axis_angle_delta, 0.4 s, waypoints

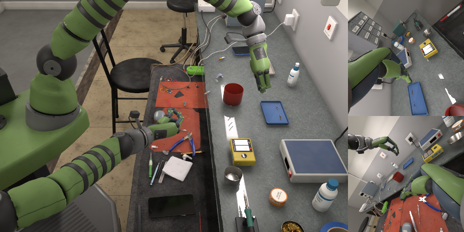R 342 467 183, -56 80 -23, 83 56 -8, 0, tips 17 34 146, 16 55 144, 6 34 76. L 524 723 248, 16 20 -97, -80 59 -1, 0, tips 16 -34 146, 16 -50 143, 7 -34 79. Camera 909 -84 895, -52 52 -68, 71 71 0

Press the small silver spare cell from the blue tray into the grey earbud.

right position: 4.1 -1.1 3.6; rotation: 0.67 0.74 0.03 11.2; thumb: -0.1 0.3 0.0; index: 0.0 -0.3 -0.1; middle: 0.0 0.0 -0.2
left position: -2.1 -8.2 3.3; rotation: -0.11 -0.05 0.99 9.6; thumb: -0.1 -0.2 0.0; index: -0.1 0.2 -0.1; middle: 0.0 0.0 -0.3
